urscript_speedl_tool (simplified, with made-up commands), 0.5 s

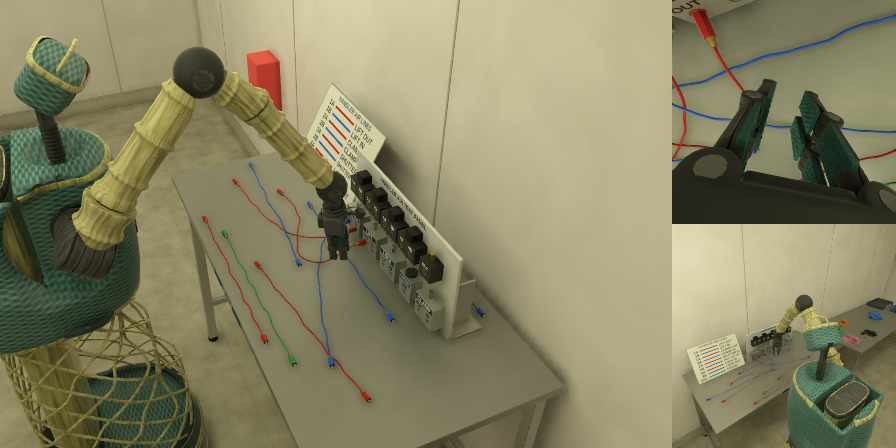R 10 1265 1504, 9 99 4, -15 5 -99, 29. Base. Camera 1368, 0 61 79, 100 0 0

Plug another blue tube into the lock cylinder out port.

speedl(in_tool([0.119, 0.139, 0.020, 0.05, 0.02, 1.20]), a=5)
rq_move(190)
set_base([0.000, 0.000, 0.000])
